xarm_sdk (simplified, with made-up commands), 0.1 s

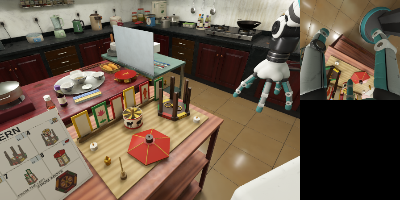R 437 -243 278, 0 0 -100, 0 100 0, 158, tips 0 -90 147, 85 -28 147, 53 73 147, -53 73 147, -85 -28 147. Base. Camera 98 352 642, 77 -29 -56, -38 -93 -3
arm.set_servo_cartesian([437.1, -242.9, 278.1, -180.0, -0.1, -180.0])
arm.set_gripper_position(850)
arm.move_thumb(0.0, -89.8, 146.7)
arm.move_index(85.5, -27.9, 146.7)
arm.move_middle(52.8, 72.8, 146.7)
arm.move_ring(-52.8, 72.7, 146.7)
arm.move_little(-85.5, -27.9, 146.7)
base.move(0.0, 0.0, 0.0)

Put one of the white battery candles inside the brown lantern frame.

arm.set_servo_cartesian([438.1, -243.3, 277.6, -180.0, -0.1, -180.0])
base.move(43.0, -2.6, 0.0)
